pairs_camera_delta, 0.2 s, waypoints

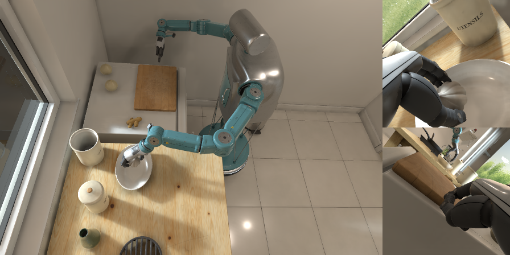R -219 -473 1733, -17 86 49, -8 48 -87, 0, tips 32 78 95, 28 106 124, 5 40 64. L -269 156 1198, -11 53 84, 91 -28 29, 50, tips 15 -14 125, 21 -78 125, 4 -79 125. Camera 2086, 11 -54 -84

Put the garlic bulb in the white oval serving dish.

R: position x=+0 y=+0 z=+0 thumb thumb_x=+0 thumb_y=+0 thumb_z=+0 index index_x=+1 index_y=+4 index_z=-2 middle middle_x=+0 middle_y=+1 middle_z=+0 | L: position x=-5 y=+24 z=+20 rotation rx=-0.4 ry=-0.1 rz=-0.5 grip=-15 thumb thumb_x=+1 thumb_y=-13 thumb_z=-1 index index_x=+0 index_y=+8 index_z=-1 middle middle_x=+0 middle_y=+4 middle_z=-1
